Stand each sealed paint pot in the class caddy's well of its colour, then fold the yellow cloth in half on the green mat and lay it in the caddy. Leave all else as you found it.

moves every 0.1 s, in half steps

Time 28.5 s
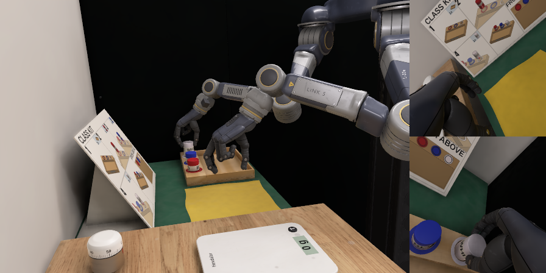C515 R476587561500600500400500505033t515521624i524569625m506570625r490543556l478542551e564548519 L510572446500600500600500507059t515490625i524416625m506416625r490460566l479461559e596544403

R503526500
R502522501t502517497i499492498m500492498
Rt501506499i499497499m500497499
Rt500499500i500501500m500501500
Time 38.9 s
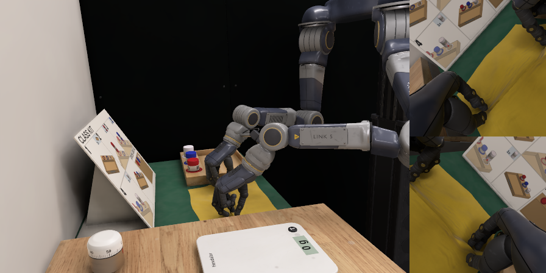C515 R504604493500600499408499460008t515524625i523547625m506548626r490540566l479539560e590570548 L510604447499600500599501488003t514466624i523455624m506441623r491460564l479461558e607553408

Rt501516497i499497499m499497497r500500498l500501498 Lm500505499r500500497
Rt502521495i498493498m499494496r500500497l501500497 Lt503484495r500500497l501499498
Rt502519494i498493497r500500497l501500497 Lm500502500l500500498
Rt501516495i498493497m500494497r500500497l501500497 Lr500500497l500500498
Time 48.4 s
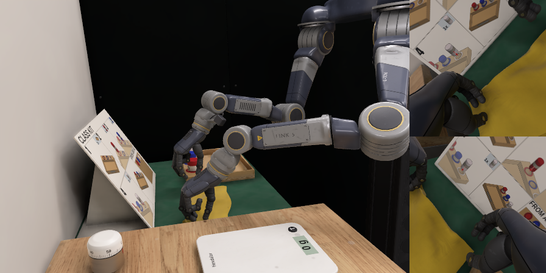C515 R482592492506600502407507465028t515525625i524568625m506568625r490540566l479539560e569560535 L489604443500600500599500488014t515468625i524439625m506438626r490460566l479461559e587545409

L499468502t500503499i499496500m501496499
L489458501500504497500t500507499i499493500m500494499
L479454500498510493500t500507500i500494500e460458492
L476460500499510492500
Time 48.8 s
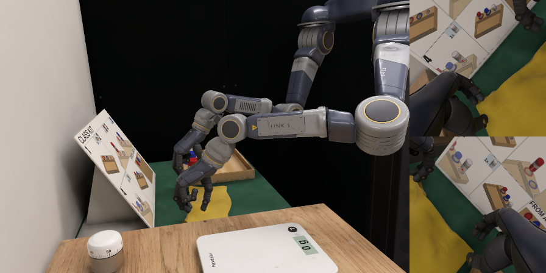C515 R482592492506600502407507465028t515525625i524568625m506568625r490540566l479539560e569560535 L486596443502600499599497484025t515473624i523433625m507433625r490460566l479461559e582540407

L477472502498510493500
L487484502
hold
L503498503500500500500
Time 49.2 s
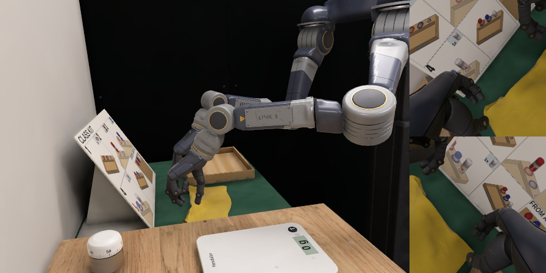C515 R481592492506600502407507465028t515525625i524568625m506568625r490540566l479539560e569560535 L483592443506600498598494480028t514475624i524432625m506432625r490460566l479461559e578536407

hold
R502502501 L502502501
R500516500500506500500 L497514503500504500500
R498532499499512502500 L495530506500506500500
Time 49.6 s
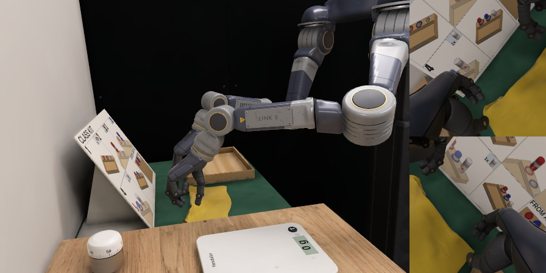C515 R481594491506600502406507467028t515525625i524568625m506568625r490540566l479539560e569560535 L483594443506600499598494479028t514475624i524432625m506432625r490460566l479461559e577537408

R500542497499512502500 L495542506500506500500
R500546500502510501500 L496546505500506500500
R502538501 L497538503500504500500
R503526500500502500500 L502524501
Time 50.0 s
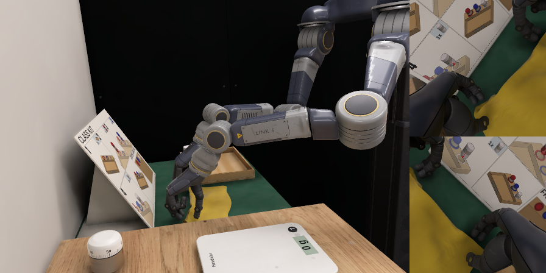C515 R481603491506600502404506474028t515525625i524568625m506568625r490540566l479539560e571561536 L481603444506600498597493475028t514475624i524432625m506432625r490460566l479461559e576540412

R503512500 L503510503
hold
Ri500501501
Rt500505500i500498501m500496501 Lt501495500i500503500m500503500
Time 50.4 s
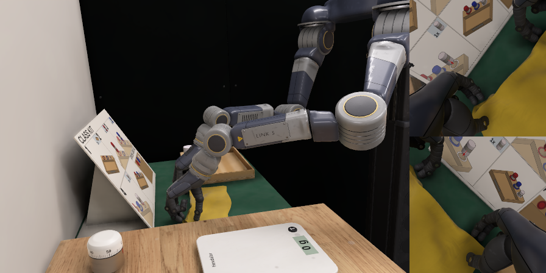C515 R481605491506600502404506474028t515525625i524568625m506568625r490540566l479539560e571561536 L481604444506600498597494475028t514475624i524432625m506432625r490460566l479461559e576540412

Rt500506500i500496500m500496500 Lm500504500
Ri500495500m500495500 Lt500495500i500504500m500504500
Rt500505500i500494500m500494500 Lt500496500i500504500m500504500
Rt500505500m500495500 Lt500496500i500505500m500504500
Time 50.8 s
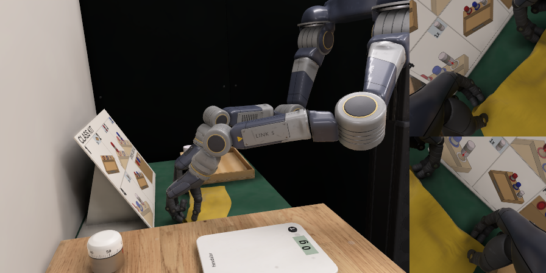C515 R481604491505600501404506474018t515531625i524565626m506563626r490540566l479539560e571561536 L481604444506600499597494475019t515470624i524434625m506436625r490460566l479461559e576540412

Rt500505500i500493500m500494500 Lt500496500i500505500m500504500
Rt500505500i499492500m500494500 Lt500495500i500506500m500504500
Rt500505500i499492499m500494500 Lt500495500i499506500m500504501
Rt500505500i499490499m500494500 Lt500495500i499507499m500504500
